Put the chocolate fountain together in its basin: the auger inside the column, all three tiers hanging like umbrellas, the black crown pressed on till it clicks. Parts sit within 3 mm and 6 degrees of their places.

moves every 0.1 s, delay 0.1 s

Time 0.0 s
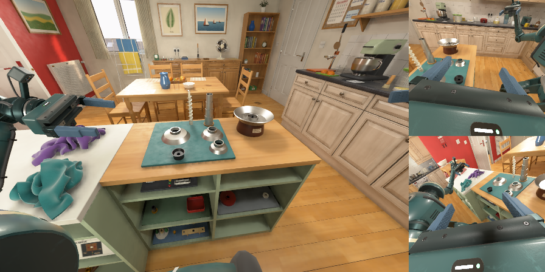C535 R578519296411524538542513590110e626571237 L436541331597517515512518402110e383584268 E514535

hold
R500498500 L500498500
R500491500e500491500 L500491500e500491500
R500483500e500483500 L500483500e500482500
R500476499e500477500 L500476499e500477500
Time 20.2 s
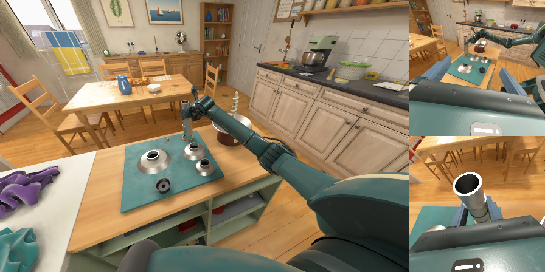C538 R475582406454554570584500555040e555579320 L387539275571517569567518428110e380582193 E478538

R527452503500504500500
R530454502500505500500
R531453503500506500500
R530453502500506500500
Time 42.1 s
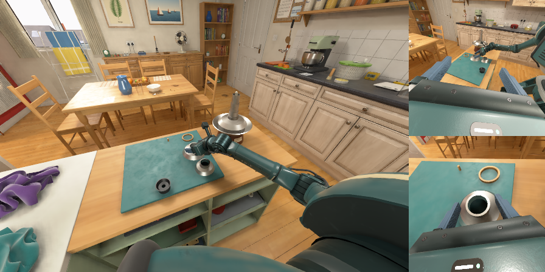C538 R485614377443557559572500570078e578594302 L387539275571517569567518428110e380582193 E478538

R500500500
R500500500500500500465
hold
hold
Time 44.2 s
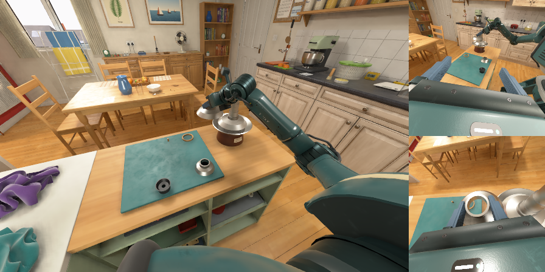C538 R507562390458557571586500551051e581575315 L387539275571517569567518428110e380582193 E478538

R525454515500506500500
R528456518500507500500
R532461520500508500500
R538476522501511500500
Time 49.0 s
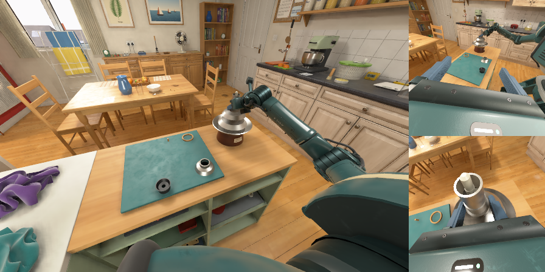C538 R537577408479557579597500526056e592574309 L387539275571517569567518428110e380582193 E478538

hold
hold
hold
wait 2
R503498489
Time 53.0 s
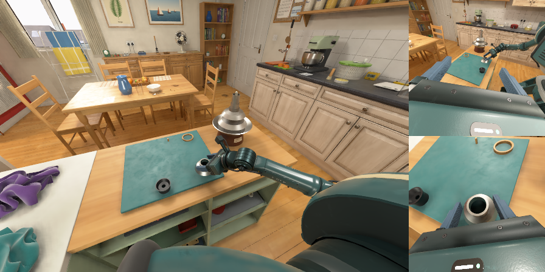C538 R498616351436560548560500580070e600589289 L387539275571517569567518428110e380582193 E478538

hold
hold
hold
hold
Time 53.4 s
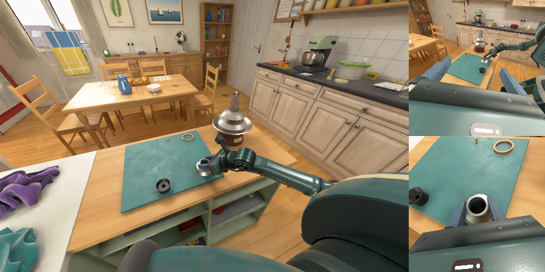C538 R498616351436560548560500580046e599589289 L387539275571517569567518428110e380582193 E478538

hold
hold
R500489500
R501476502
R506462509500503500500
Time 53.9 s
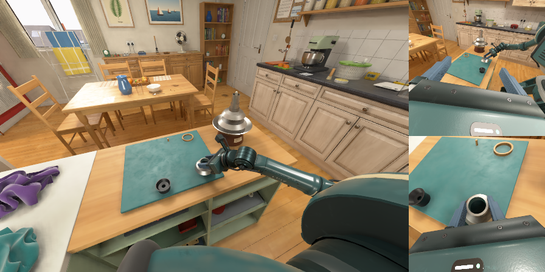C538 R498613351436560548560500580046e600589289 L387539275571517569567518428110e380582193 E478538

R510455517500506500500
R514451523500508500500
R516452526500509500500
R517452527500510501500
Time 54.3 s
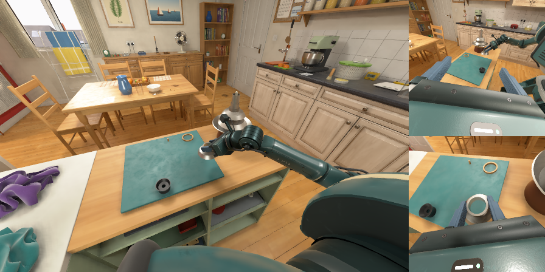C538 R503594358441560553567500574046e600583295 L387539275571517569567518428110e380582193 E478538

R517453527500510500500
R518452527501510500500
R517452527501510500500
R518453527500510500500
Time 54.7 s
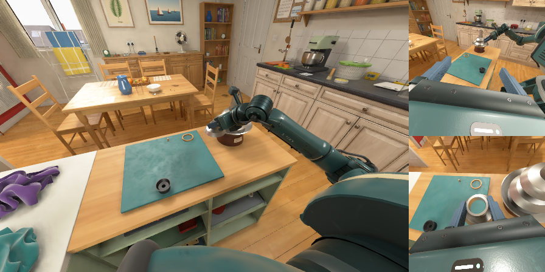C538 R510574369449560562577500564046e598577302 L387539275571517569567518428110e380582193 E478538

R518453527500510500500
R518453527500509500500
R518454528500508500500
R520456530500509500500
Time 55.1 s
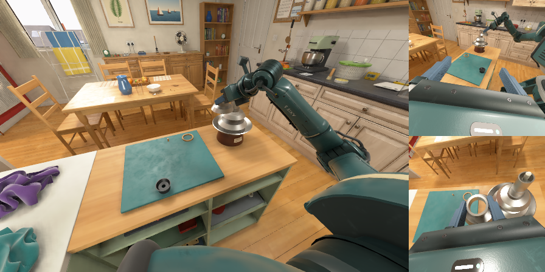C538 R518553381458560568585500553046e593569311 L387539275571517569567518428110e380582193 E478538

R522462533501511500500
R526473538501513500500
R530487542501514500500
R529505540501513500500
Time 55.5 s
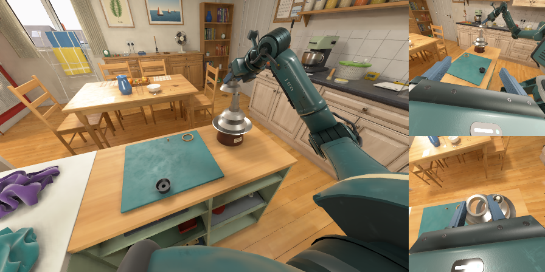C538 R528539396469560574592500538046e587560319 L387539275571517569567518428110e380582193 E478538

R525518535501510500500
R515525522500506500500
R507526511
R503524504501501499500
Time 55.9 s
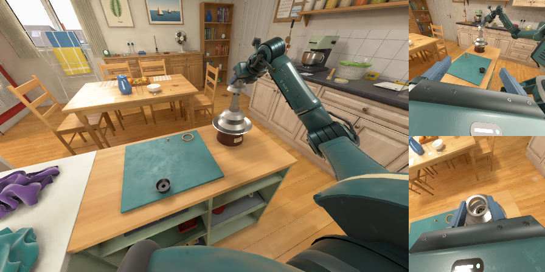C538 R537548408479560577596501526046e586561318 L387539275571517569567518428110e380582193 E478538

R501522501
R500514500
hold
hold
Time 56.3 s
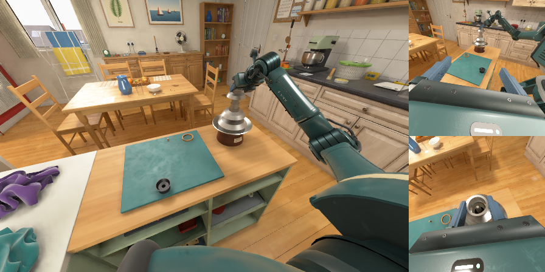C538 R537554409479560578597500526046e588563317 L387539275571517569567518428110e380582193 E478538

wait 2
R500502499
R499504499
R499504500
R499504500
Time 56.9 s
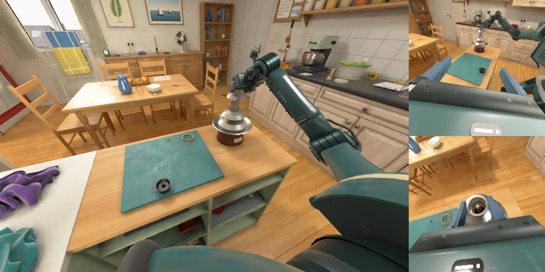C538 R537555409479560577597500526046e588564316 L387539275571517569567518428110e380582193 E478538

R500505500
R500504500
R500503500
R500504500
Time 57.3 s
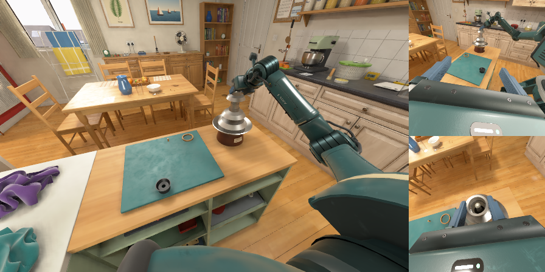C538 R537557409479560578597500526046e588565316 L387539275571517569567518428110e380582193 E478538

hold
hold
hold
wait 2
R500507500
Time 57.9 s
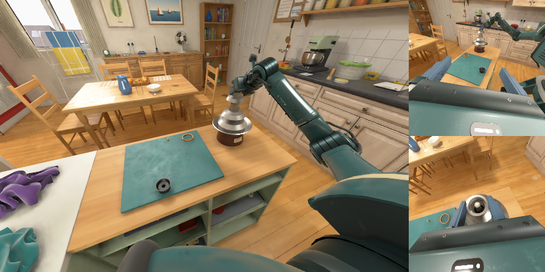C538 R537558409479560577597500526046e589565316 L387539275571517569567518428110e380582193 E478538

R501513500
R501518500
R500517500
R500514500
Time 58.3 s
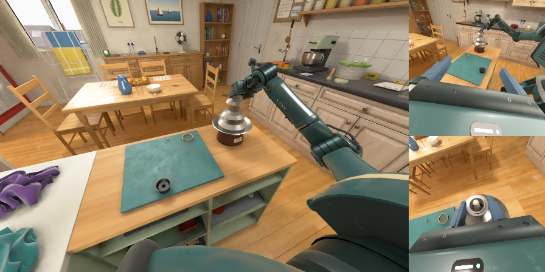C538 R537562409479560577597500526046e590567314 L387539275571517569567518428110e380582193 E478538

R500510500
hold
R500501500500500500525
hold
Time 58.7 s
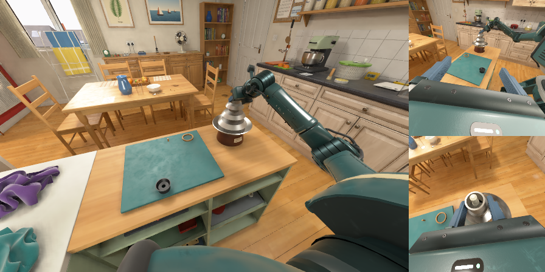C538 R537567409479560577597500526046e590569313 L387539275571517569567518428110e380582193 E478538

hold
hold
hold
hold
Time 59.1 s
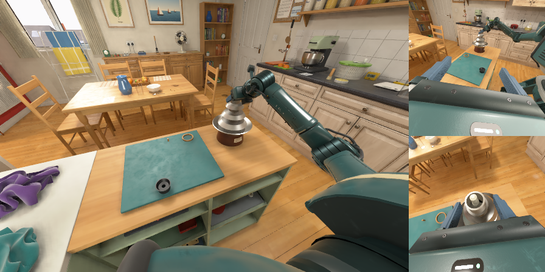C538 R537567409479560577597500526071e590569313 L387539275571517569567518428110e380582193 E478538

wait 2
R502498490
R504497478
R503496466500498500500
R497499459500496500503
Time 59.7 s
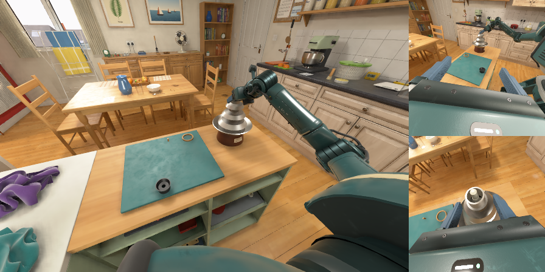C538 R538566404479560578597500526071e594569311 L387539275571517569567518428110e380582193 E478538

R484506457500492500500
R471513459499487500503
R464516462499485500500
R462517463500485500503
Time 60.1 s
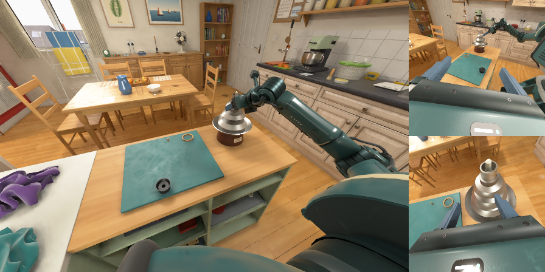C538 R532568387471560575593500537077e602569304 L387539275571517569567518428110e380582193 E478538

R463517463500485501500
R463518463499484501500
R463519463499484500500
R464519463500485500505
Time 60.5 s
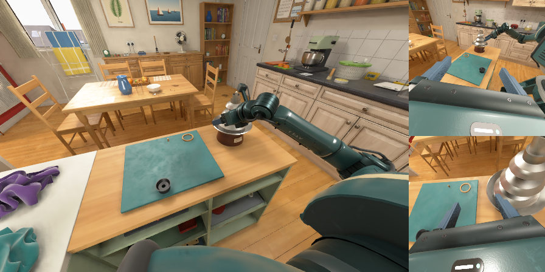C538 R516576371454559566582500557080e602572301 L387539275571517569567518428110e380582193 E478538

R464520463500485500500
R465521463500485500500
R465522463500485500500
R466523464499486501505
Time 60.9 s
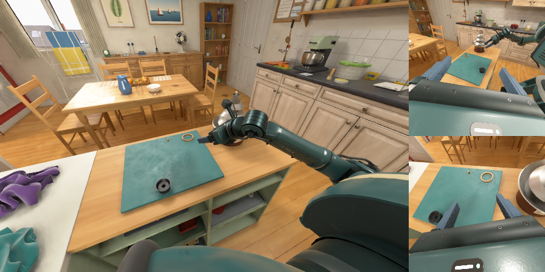C538 R501584355441559555568499573085e599578300 L387539275571517569567518428110e380582193 E478538

R466523464499486501500
R467524464500486500500
R467525463500485500500
R468525464500485500504
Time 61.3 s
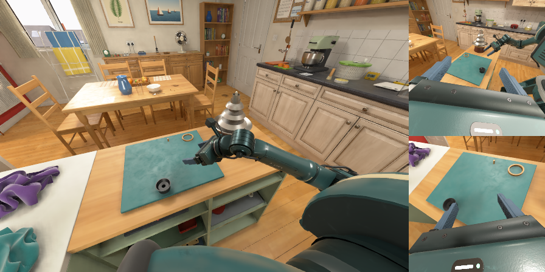C538 R486594340431559541551500586090e593586299 L387539275571517569567518428110e380582193 E478538

R468524465500486500500
R470523466500487500500
R476519472499489500500
R483513480499492500500
